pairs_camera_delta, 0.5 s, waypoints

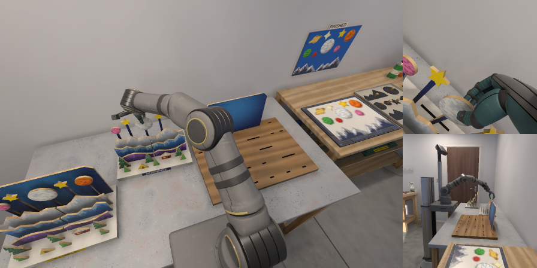R -258 -63 796, 0 64 77, -25 -74 62, 16, tips 12 25 104, 17 54 105, 3 54 105. Base. Head -18 49. Camera 760, 0 -66 -75

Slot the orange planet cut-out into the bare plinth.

position x=+29 y=-29 z=-25 rotation rx=-0.4 ry=-0.3 rz=-0.4 grip=+1 thumb thumb_x=+0 thumb_y=+1 thumb_z=+0 index index_x=+0 index_y=+0 index_z=+0 middle middle_x=+0 middle_y=+0 middle_z=+0 | base forward=+0 left=+0 turn_left=+0.0
